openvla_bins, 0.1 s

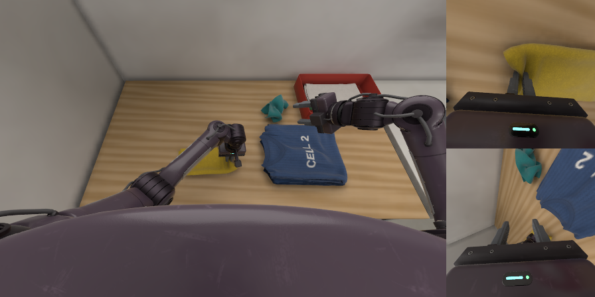R 263 -120 603, -41 -18 89, 41 84 36, 50. L 27 48 823, -9 47 88, -99 3 -12, 9. Base. Head 0 62. Camera 767, 0 -47 -88

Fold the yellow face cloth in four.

128 128 128 128 128 128 115 128 128 128 128 128 128 13 128 128 128 128 128
